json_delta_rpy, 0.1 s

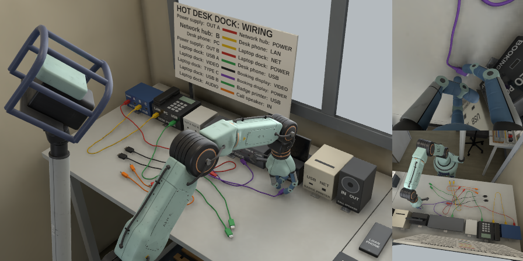R 585 -91 23, 1 -1 -100, 99 -15 1, 28, tips 0 28 102, 16 10 146, -16 9 146. Base. Camera -501 -759 1179, 59 56 -58, 65 -76 -7

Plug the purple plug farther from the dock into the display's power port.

{"arm": {"position": {"x": 1.0, "y": 0.2, "z": -1.5}}}
